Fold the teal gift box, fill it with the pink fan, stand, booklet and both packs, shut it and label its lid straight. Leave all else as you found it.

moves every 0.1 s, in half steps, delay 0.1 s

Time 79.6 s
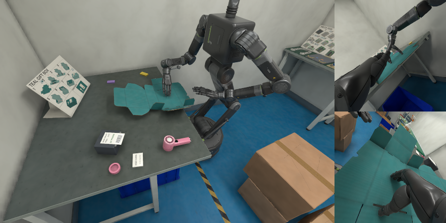C543 R505687519499600497508497400096t516490623i521606624m505606626r488607622l472604602e553650598 L570688496438577518573564478030t556396574i527356596m504346601r482355597l460377585e672622451

hold
hold
hold
L494500499
Rm501497501
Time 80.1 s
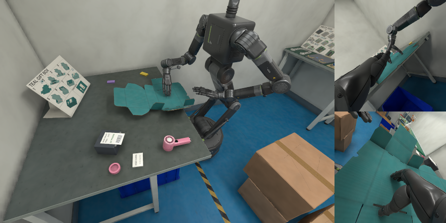C543 R505687519499600497508497400096t515490623i521606624m504606625r488607622l472604602e553650598 L570688496438577518573564478030t556396574i527356597m504346601r482355597l460377585e672622450

L494500499
hold
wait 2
Lt501500501i500501501
Lt514511507i499507507m500504504r500501501
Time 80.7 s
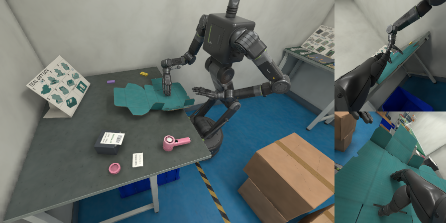C543 R505687519499600497508497400096t515490623i521606624m504606625r488607622l472604602e553650598 L569688496439577518574564478030t556396574i527356597m504346601r482355597l460377585e671623450

Lt522538524i497518517m500517514r501507508l501502502
Lt509568541i495525521m500529518r503520517l504507508
Rm501498501 Lt472588544i496526518m500534518r504528519l509514514
Lt442582527i497516510m500528510r504528516l510514513
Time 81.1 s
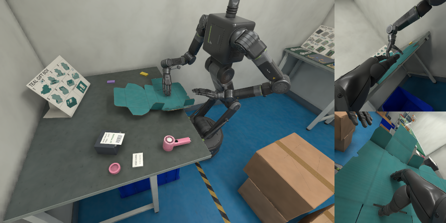C543 R505687519499600497508497400096t515490623i521606624m504606625r488607622l472604602e553650598 L569688496439577518574564478055t575443605i523377616m504369618r484368610l463381590e671623450

Li499513506m500519505r503519508l507509507
Lt474526498r501510504l503505503
Lt489509497l501503502
Lt494503499
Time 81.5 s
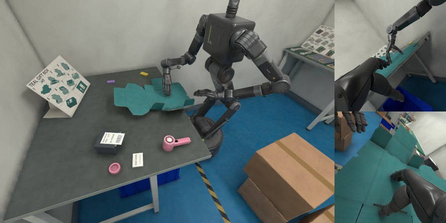C543 R505687519499600497508497400096t515490623i521606624m504606625r488607622l472604602e553650598 L569688496439577518574564478096t520510624i521395625m504393625r487392621l471396602e671623450

hold
L492500498500500504500t498501500
L453500495507500523500
L413502492511500541500
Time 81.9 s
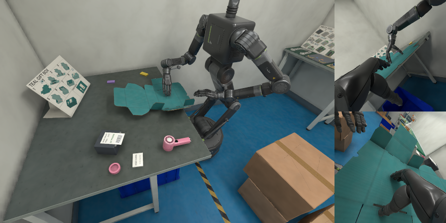C543 R505687519499600497508497400096t515490623i521606624m504606625r488607622l472604602e553650598 L568688496436575519572566479096t515512623i521396625m504393625r487393622l472398603e669625449

Rm501498502 L393504497513500542500
L395504507511502532500
L407496518507502519500
Rm501499501 L422486520500500504500
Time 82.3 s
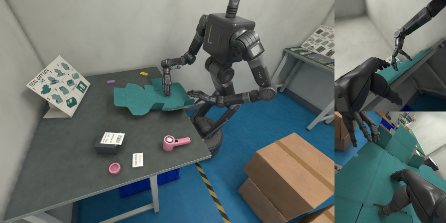C543 R505687519499600497508497400096t515490623i521606624m504606626r488607622l472604602e553650598 L547688496419554524552584484096t515512623i521396625m504393625r487393622l472398603e651639450

L446466516495500487500
L464450505492500472500
L470446497489500459500
L460454496485500453500t500496501
